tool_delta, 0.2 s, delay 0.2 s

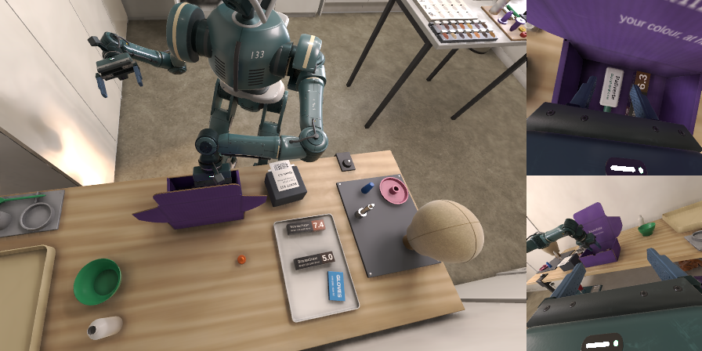R -417 652 633, 39 7 -92, -92 14 -38, 110. L -85 773 291, 9 86 -50, -98 0 -18, 61. Base. Camera 853, 8 89 44, 100 -9 0

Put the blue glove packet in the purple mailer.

R500500500 L521433453493503513504 B500500500
